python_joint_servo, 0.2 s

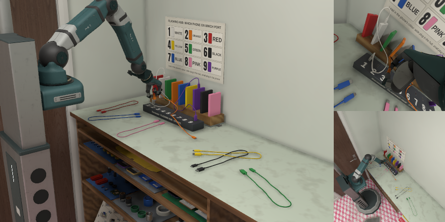R joints -13 52 103 -16 12, 647 154 105, 6 14 -99, 100 5 6, 5, tips 18 33 106, 18 59 108, 6 45 63. Torso joints 741. Base. Camera -550 -1573 732, 56 76 -32, 80 -60 -1
arm.servo_j([-0.221, 0.903, 1.797, -0.280, 0.210])
arm.gripper.move(0.005)
arm.move_thumb(0.018, 0.033, 0.106)
arm.move_index(0.018, 0.059, 0.108)
arm.move_middle(0.006, 0.045, 0.063)
torso.move(0.741)
base.move(0.000, 0.000, 0.000)

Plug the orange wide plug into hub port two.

arm.servo_j([-0.261, 0.980, 1.637, -0.194, 0.284])
arm.gripper.move(0.000)
arm.move_thumb(0.019, 0.043, 0.101)
arm.move_index(0.020, 0.050, 0.103)
